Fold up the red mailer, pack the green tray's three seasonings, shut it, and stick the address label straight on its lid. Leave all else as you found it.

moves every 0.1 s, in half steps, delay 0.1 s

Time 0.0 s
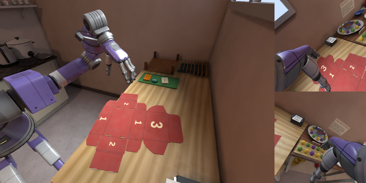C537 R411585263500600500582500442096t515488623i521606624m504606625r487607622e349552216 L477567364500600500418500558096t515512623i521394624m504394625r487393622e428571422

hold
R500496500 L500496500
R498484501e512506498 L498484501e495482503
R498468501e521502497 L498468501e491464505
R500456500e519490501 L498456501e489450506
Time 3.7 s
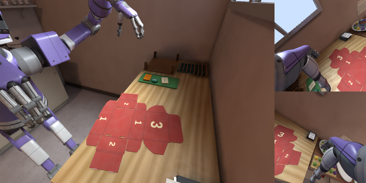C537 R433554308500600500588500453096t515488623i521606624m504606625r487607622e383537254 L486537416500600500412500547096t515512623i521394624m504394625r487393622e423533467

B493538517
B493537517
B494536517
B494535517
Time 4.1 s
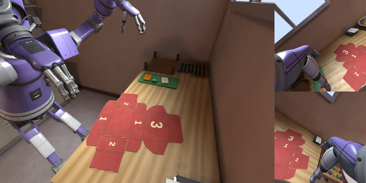C537 R441554328500600500590500457096t515488623i521606624m504606625r487607622e394537272 L489537439500600500410500543096t515512623i521394624m504394625r487393622e423533487

B494533515
B494530513
B495527513
B496524512
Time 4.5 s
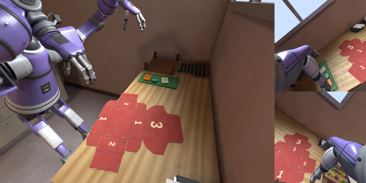C537 R447554346500600500592500462096t515488623i521606624m504606625r487607622e403537288 L490537459500600500408500539096t515512623i521394624m504394625r487393622e422533505

B496521510
B497518508
B498514507
B498511505
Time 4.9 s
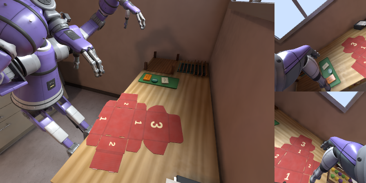C537 R451554358500600500593500464096t515488623i521606624m504606625r487607622e408537299 L490537472500600500407500536096t515512623i521394624m504394625r487393622e420533516

B499506503
hold
hold
hold
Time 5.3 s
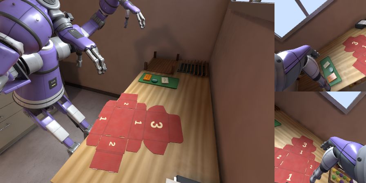C537 R452554360500600500594500465096t515488623i521606624m504606625r487607622e410537303 L490537475500600500406500535096t515512623i521394624m504394625r487393622e420533520

hold
hold
hold
hold
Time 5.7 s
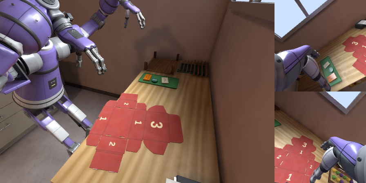C537 R452554360500600500594500465096t515488623i521606624m504606625r487607622e410537302 L490537475500600500406500535096t515512623i521394624m504394625r487393622e420533519

hold
Li499500500m500507500r500502500
Li497500500m500533494r500520501
Li495500500m501555473r501552487
Li495500500m502551457r502562457
Lm502528461r502542447
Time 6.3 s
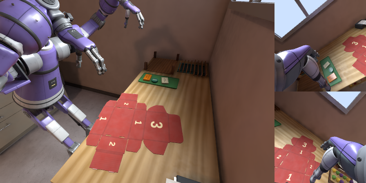C537 R452554360500600500594500465096t515488623i521606624m504606625r487607622e410537303 L490537475500600500406500535085t515512623i518395624m504428618r488418621e420533519

Lm501509478r502514461
Lm500503492r501502487
Lm500500494r500500495
hold
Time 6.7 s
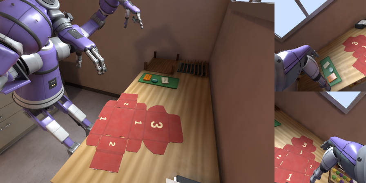C537 R452554360500600500594500465096t515488623i521606624m504606625r487607622e410537303 L490537475500600500406500535071t515512623i515395624m506457578r490460569e420533519

Lr500499497
hold
hold
Ri499500500m500491500r500498500
Ri497500500m500470494r500475500
